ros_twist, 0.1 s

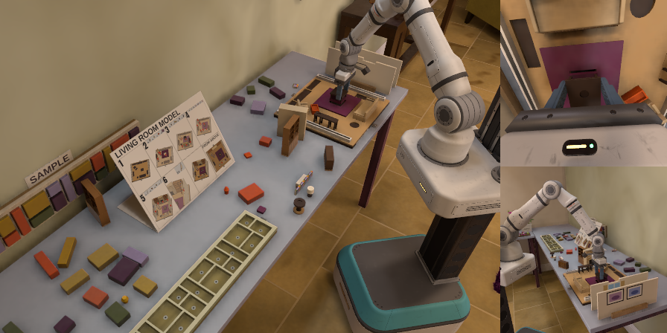R 213 -538 53, 0 0 -100, 70 72 0, 59. Base. Camera 887 983 1102, -13 -72 -68, -99 16 1

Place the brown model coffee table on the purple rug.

twist: {linear: {x: 0.000, y: -0.001, z: -0.019}, angular: {x: 0.08, y: -0.01, z: 0.00}}
gripper: {position: 0.056}
cmd_vel: {linear: {x: 0.000, y: 0.000}, angular: {z: 0.00}}
